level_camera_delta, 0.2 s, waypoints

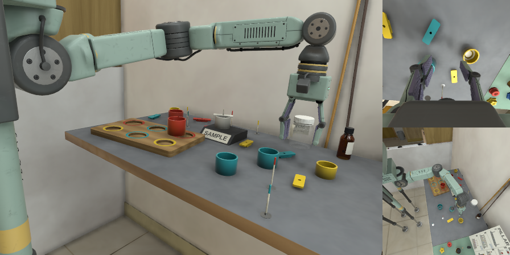R 281 183 630, -1 100 0, 83 1 -55, 62. Base. Camera 273, 2 27 96, 100 -6 0

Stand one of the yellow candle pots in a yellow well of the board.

R542511474500500499500 B500500500
